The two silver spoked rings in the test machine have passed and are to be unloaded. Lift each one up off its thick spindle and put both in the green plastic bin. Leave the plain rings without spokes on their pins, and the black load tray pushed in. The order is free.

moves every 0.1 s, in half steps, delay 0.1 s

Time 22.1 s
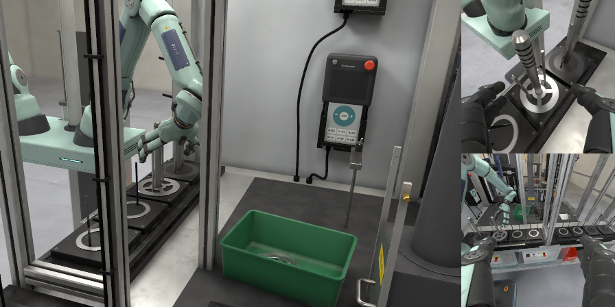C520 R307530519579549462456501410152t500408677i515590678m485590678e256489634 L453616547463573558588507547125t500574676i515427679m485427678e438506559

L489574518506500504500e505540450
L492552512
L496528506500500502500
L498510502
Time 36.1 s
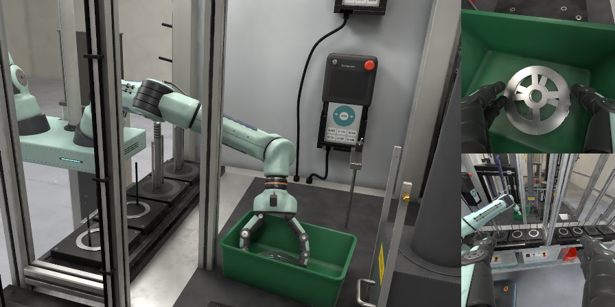C520 R307530519579549462456501410152t500408677i515590678m485590678e256489634 L532656473498585447401506512124t500574677i515428678m485427678e450568523

L500478500
L498460500
L498438502
L500414500e494452508
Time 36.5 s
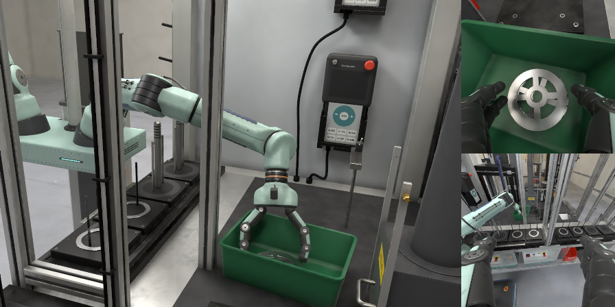C520 R307530519579549462456501410152t500408677i515590678m485590678e256489634 L531649473498585447401506512124t500574677i515428678m485427678e449565523

L500400502500500502500e492452510
L500396502e492448514
L502394508e495444518
L503396520e497442522
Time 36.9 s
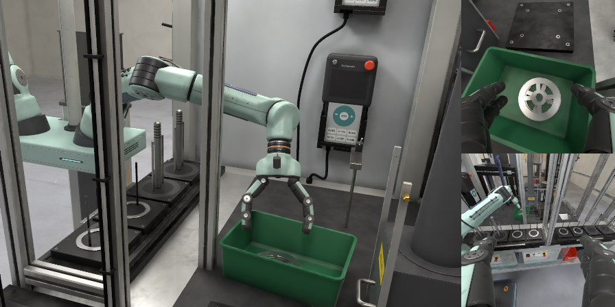C520 R307530519579549462456501410152t500408677i515590678m485590678e256489634 L532628474498585447401505512124t500574677i515428678m485427678e447554525

L501402536e497442526
L503414548e497444528
L504430556e499448530
L503448550e501460526
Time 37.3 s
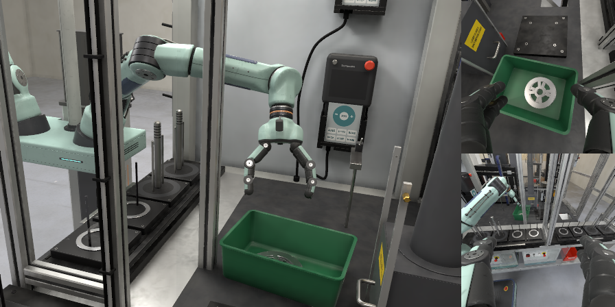C520 R307530519579549462456501410152t500408677i515590678m485590678e256489634 L532608482499585447401506512124t500574677i515428678m485427678e446541530

L501466536
L501480520
hold
hold
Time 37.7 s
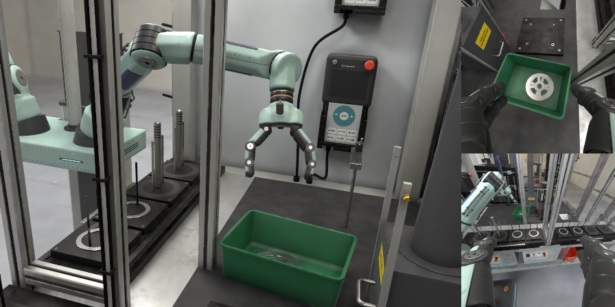C520 R307530519579549462456501410152t500408677i515590678m485590678e256489634 L532601489498585447401505512124t500574677i515428678m485427678e446534535

hold
hold
hold
hold
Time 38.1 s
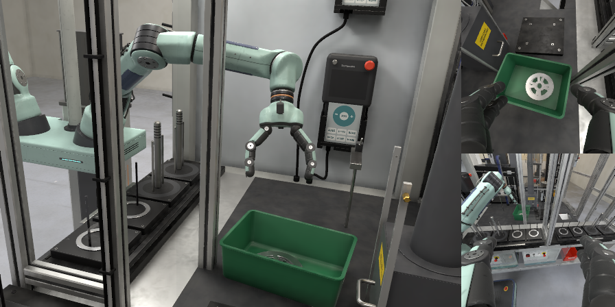C520 R307530519579549462456501410152t500408677i515590678m485590678e256489634 L533601489498585447401505512124t500574677i515428678m485427678e446534535

hold
hold
hold
hold
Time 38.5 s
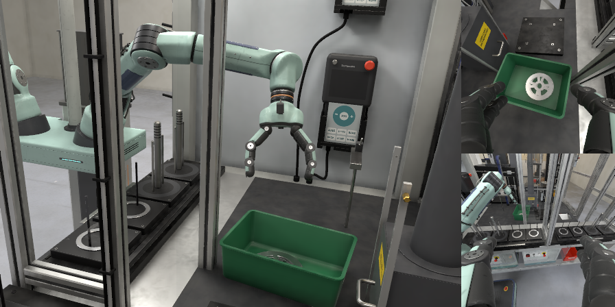C520 R307530519579549462456501410152t500408677i515590678m485590678e256489634 L533601489498585447401505512124t500574677i515428678m485427678e446534535

hold
hold
hold
hold
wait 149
done
